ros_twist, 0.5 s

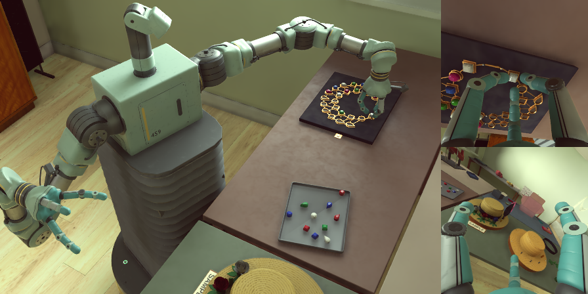R 314 -383 294, 90 43 -7, 43 -90 5, 142, tips 0 -82 147, 71 41 147, -71 41 147. L 346 706 47, 1 0 -100, 90 -44 1, 23, tips 0 20 146, 17 -10 146, -17 -10 146. Base. Camera 1154 -557 1222, -60 43 -68, 62 78 -6

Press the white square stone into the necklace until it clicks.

right_twist: {linear: {x: 0.000, y: 0.000, z: 0.000}, angular: {x: 0.00, y: 0.00, z: 0.00}}
right_gripper: {position: 0.142}
right_thumb: {thumb_x: 0.000, thumb_y: 0.000, thumb_z: 0.000}
right_index: {index_x: 0.000, index_y: 0.000, index_z: 0.000}
right_middle: {middle_x: 0.000, middle_y: 0.000, middle_z: 0.000}
left_twist: {linear: {x: -0.004, y: 0.001, z: -0.001}, angular: {x: 0.00, y: 0.00, z: 0.00}}
left_gripper: {position: 0.014}
left_thumb: {thumb_x: 0.000, thumb_y: -0.008, thumb_z: 0.000}
left_index: {index_x: -0.007, index_y: 0.005, index_z: 0.000}
left_middle: {middle_x: 0.008, middle_y: 0.003, middle_z: 0.000}
cmd_vel: {linear: {x: 0.000, y: 0.000}, angular: {z: 0.000}}
